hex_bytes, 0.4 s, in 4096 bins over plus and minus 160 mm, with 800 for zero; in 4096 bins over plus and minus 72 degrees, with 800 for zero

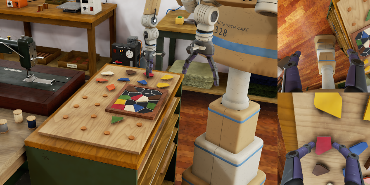R 73 820 1854, 0 100 0, -23 0 -97, 50, tips 0 -33 146, 0 33 147. L 239 549 1220, 0 100 0, -71 0 71, 126, tips 0 75 146, 0 -74 147. Base. Camera 853, 1 45 89, 100 -1 0

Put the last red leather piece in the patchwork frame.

8058058208008008009E38008208008007DA7FE801800800800800800000800800800800800800800800800
